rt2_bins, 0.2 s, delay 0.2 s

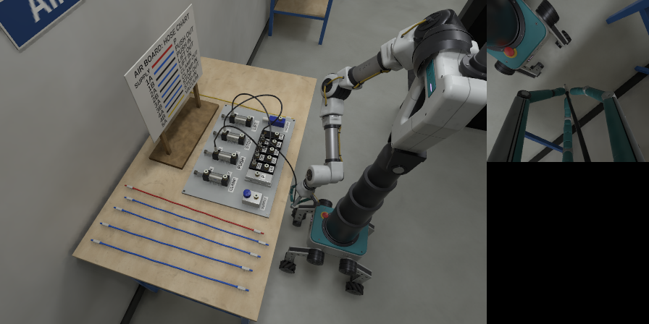R 280 34 613, 19 0 -98, 95 26 18, 12, tips 0 -13 199, 10 6 199, -11 6 199. Base. Camera 327 669 1841, 18 -53 -83, -95 -30 -1

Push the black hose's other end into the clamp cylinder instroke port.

0 128 128 128 128 128 128 255 128 132 128 125 126 128 131 126 128 128 128 128
